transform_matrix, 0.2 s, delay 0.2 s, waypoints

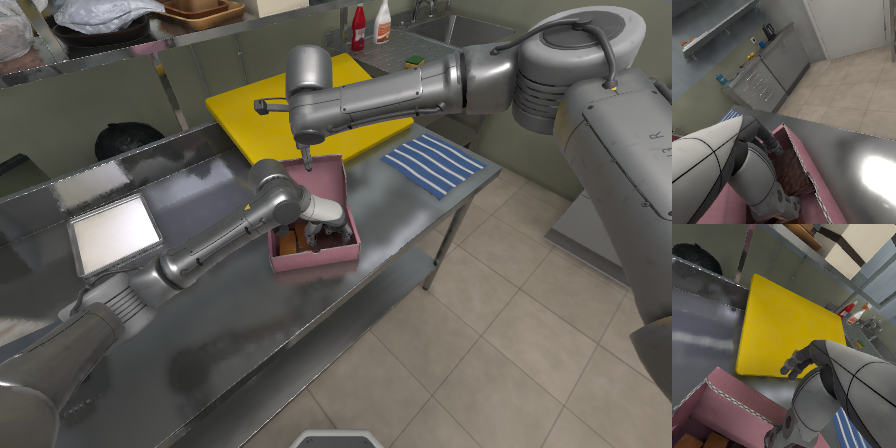R 716 76 1063, -7 -1 -100, 99 15 -7, 79, tips 11 3 134, 26 99 136, 7 98 135, -11 43 72. L 583 18 897, 4 0 -100, -20 98 0, 39, tips 12 -13 134, 16 -88 136, 7 -47 74, -10 -44 66. Base. Head 0 49. Camera 135 1 1478, 66 0 -75, 0 -100 0
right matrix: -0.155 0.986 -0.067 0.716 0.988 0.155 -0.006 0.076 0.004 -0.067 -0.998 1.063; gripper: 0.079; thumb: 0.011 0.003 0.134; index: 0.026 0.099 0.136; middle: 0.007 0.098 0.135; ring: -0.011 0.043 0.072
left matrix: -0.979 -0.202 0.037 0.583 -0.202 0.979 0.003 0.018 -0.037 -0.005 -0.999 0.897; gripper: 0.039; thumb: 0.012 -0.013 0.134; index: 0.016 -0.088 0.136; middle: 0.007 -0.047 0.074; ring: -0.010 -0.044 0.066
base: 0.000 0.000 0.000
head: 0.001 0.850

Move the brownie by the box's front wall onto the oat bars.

right matrix: -0.154 0.985 -0.075 0.716 0.988 0.154 -0.007 0.076 0.005 -0.075 -0.997 1.063; thumb: 0.011 0.004 0.133
left matrix: -0.979 -0.202 0.034 0.586 -0.202 0.979 0.003 0.043 -0.034 -0.004 -0.999 0.910; gripper: 0.024; thumb: 0.012 -0.017 0.134; index: 0.016 -0.085 0.135; ring: -0.010 -0.045 0.066
head: 0.004 0.850
